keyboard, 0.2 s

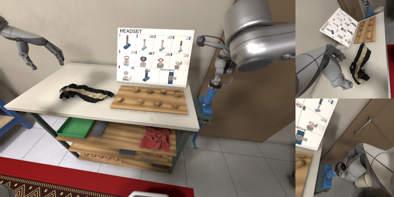R 280 243 384, 8 100 -1, 59 -4 81, 15, tips 15 28 134, 16 72 135, 7 47 74, -11 44 66. L -434 214 458, 0 100 0, -82 0 -57, 81, tips 11 -2 134, 25 -100 136, 7 -100 135, -11 -100 131. Base. Head 5 42. Camera 391, 0 67 74, 100 0 0

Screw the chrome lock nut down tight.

R> d1 e23 x15 middle 0 0 -3 ring 0 1 -3 L> x1
